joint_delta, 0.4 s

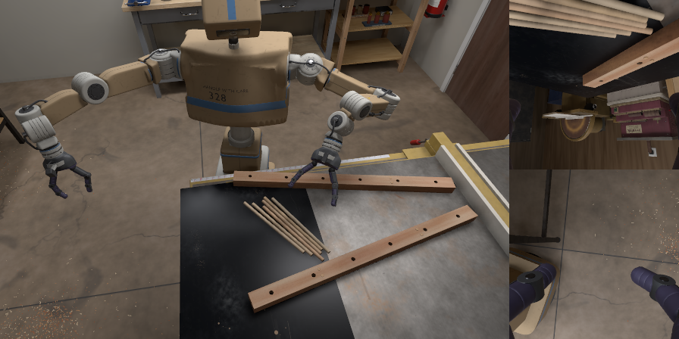R joints 94 37 5 2 -85 -81 120, 525 -482 145, 24 17 -96, 32 -94 -9, 65, tips 0 -41 146, 0 41 147. L joints 59 67 -37 125 -69 -19 20, 479 301 168, 69 -32 -65, 42 91 0, 126, tips 0 75 146, 0 -74 147. Torso joints 492. Base. Camera 1115 197 987, -66 -8 -75, -10 99 -2

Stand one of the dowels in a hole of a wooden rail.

R500499500500502499498501t500500500i500500500 L500500500500501500499500i500500500 B500499494
